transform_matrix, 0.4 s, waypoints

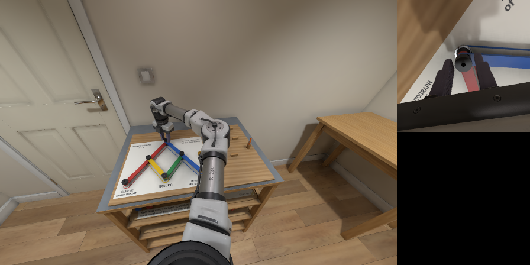R 873 82 854, 0 0 -100, -62 -79 0, 33. Base. Camera 255 -14 1373, 78 -13 -62, -16 -99 0
matrix: 0.788 -0.616 -0.002 0.873 -0.616 -0.788 0.001 0.082 -0.003 0.000 -1.000 0.854; gripper: 0.033
base: 0.000 0.000 0.000

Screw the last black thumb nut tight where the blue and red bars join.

matrix: 0.956 0.293 -0.003 0.874 0.293 -0.956 -0.001 0.082 -0.003 0.000 -1.000 0.854
